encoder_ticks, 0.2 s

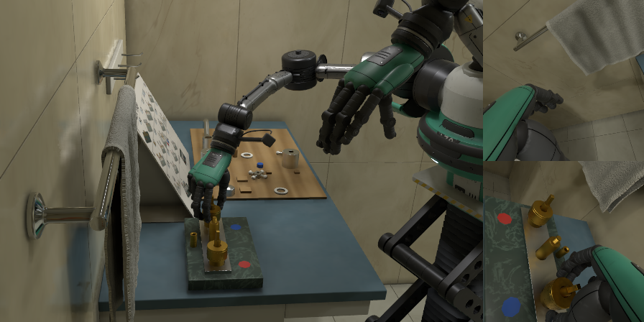R joints 90 57 -91 94 79 -46 7, 594 -215 73, -1 -2 -100, 85 52 -1, 46, tips 15 16 124, 24 77 126, 7 77 125, -10 40 65, -22 40 57. L joints 99 40 -46 93 62 -108 37, 560 206 402, 0 0 -100, -100 0 0, 96, tips 15 12 123, 21 -106 124, 4 -106 125, -13 -107 122, -28 -104 102. Torso joints 213. Base. Camera 1053 780 669, -43 -81 -39, -89 45 5
3072,2699,1017,3114,2949,1524,2133,46,15,16,124,24,77,126,7,77,125,-10,40,65,-22,40,57,3174,2502,1530,3103,2752,822,2472,96,15,12,123,21,-106,124,4,-106,125,-13,-107,122,-28,-104,102,213,0,0,2048

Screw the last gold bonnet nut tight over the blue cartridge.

3035,2665,1076,3001,3198,1468,1694,46,16,16,124,24,77,126,7,77,125,-10,41,66,-22,40,58,3174,2502,1530,3103,2752,822,2472,96,15,12,123,21,-106,124,4,-106,125,-13,-107,122,-28,-104,102,213,0,0,2048
